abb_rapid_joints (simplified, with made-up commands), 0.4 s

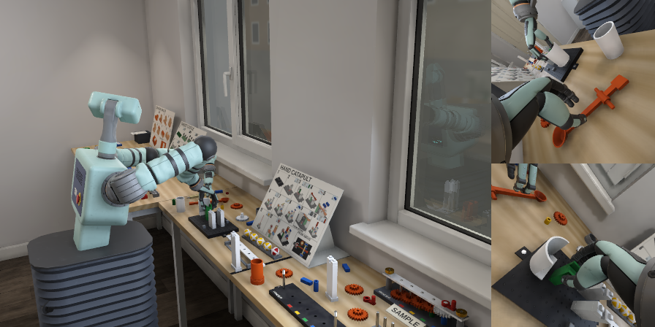R joints 121 26 -107 105 87 -77 136, 489 48 71, -3 -1 -100, 100 0 -3, 20, tips 12 26 104, 18 58 105, 3 58 104. L joints 75 54 -56 56 150 -107 -61, 583 268 42, 0 0 -100, 31 95 0, 25, tips 12 -20 104, 18 -58 105, 3 -58 105. Torso joints 169. Base. Camera -231 -1771 816, 43 86 -27, 89 -46 -3
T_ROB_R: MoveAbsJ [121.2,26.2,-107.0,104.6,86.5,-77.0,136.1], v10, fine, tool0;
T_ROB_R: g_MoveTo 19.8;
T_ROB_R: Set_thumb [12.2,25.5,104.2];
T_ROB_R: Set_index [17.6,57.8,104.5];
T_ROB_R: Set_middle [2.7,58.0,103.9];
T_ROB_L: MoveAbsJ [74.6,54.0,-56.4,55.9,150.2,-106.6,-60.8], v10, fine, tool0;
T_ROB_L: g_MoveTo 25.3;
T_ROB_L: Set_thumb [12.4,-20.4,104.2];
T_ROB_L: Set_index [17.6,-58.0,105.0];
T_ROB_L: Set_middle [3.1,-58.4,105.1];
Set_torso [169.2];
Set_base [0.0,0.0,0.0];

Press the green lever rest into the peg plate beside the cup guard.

T_ROB_R: MoveAbsJ [121.1,26.4,-107.0,104.4,86.8,-76.9,135.7], v10, fine, tool0;
T_ROB_R: g_MoveTo 5.0;
T_ROB_R: Set_thumb [16.5,56.3,89.7];
T_ROB_R: Set_index [16.9,39.1,98.2];
T_ROB_R: Set_middle [3.6,48.2,101.3];
T_ROB_L: MoveAbsJ [74.8,53.8,-56.5,55.5,150.3,-106.8,-60.8], v10, fine, tool0;
T_ROB_L: g_MoveTo 25.5;
T_ROB_L: Set_thumb [12.6,-20.1,104.2];
T_ROB_L: Set_index [17.6,-58.1,105.0];
T_ROB_L: Set_middle [3.2,-58.5,105.1];
Set_torso [168.3];
